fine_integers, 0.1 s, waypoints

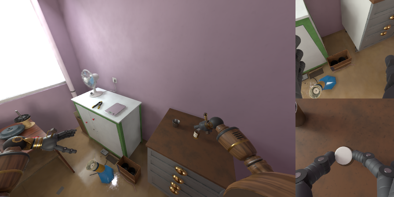R 597 -586 130, 55 -18 -82, -30 -95 0, 22, tips 0 -23 145, 23 83 143, 0 17 146, -23 83 143. L 661 337 196, 29 -76 -57, -95 -30 -8, 126, tips 0 76 145, 23 -74 147, 0 -74 147, -23 -74 147. Head -15 32. Camera 136 -23 777, 82 -22 -52, -26 -97 0
59676,-58579,12984,28754,-4425,9070,2228,0,-2250,14493,2303,8324,14269,0,1748,14644,-2303,8297,14266,66062,33656,19645,19243,-14777,10744,12610,0,7575,14485,2303,-7410,14652,0,-7410,14652,-2303,-7410,14652,-2580,5512

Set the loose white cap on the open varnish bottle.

59730,-58576,12856,28748,-4455,9068,748,0,-1328,14199,2303,8026,14395,0,440,14187,-2303,7998,14440,66092,33653,19610,19249,-14775,10739,12610,0,7575,14485,2303,-7410,14652,0,-7410,14652,-2303,-7410,14652,-2584,5512
